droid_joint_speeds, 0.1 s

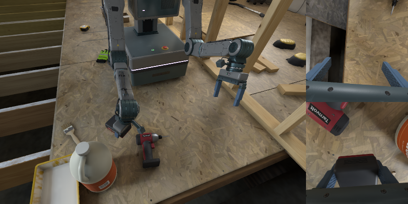R joints 39 8 55 -5 -107 -44, 655 -364 125, -23 -17 -96, 61 -79 -1, 75. L joints 41 -11 78 5 -94 -87, 761 89 306, 41 -26 -88, -91 0 -42, 110. Torso joints 120. Camera 1085 -377 773, -63 25 -73, 33 94 3

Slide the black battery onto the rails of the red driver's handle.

[0.02, 0.01, 0.04, 0.00, -0.06, -0.01, 0.41, 0.03, 0.00, 0.02, 0.00, -0.05, 0.01, 0.00, -0.093]
